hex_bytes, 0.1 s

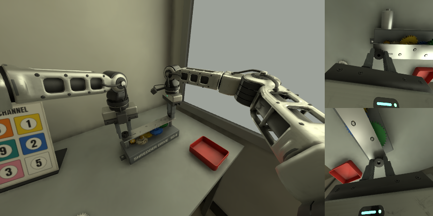R 44 292 483, 0 100 0, -40 0 92, 26. L -149 292 334, 0 100 0, 90 0 44, 26. Base. Camera 414, 0 47 88, 100 0 0

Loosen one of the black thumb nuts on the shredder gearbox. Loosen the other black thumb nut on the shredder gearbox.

8008008008007FF52DFFF800800800801801544FFF800800800
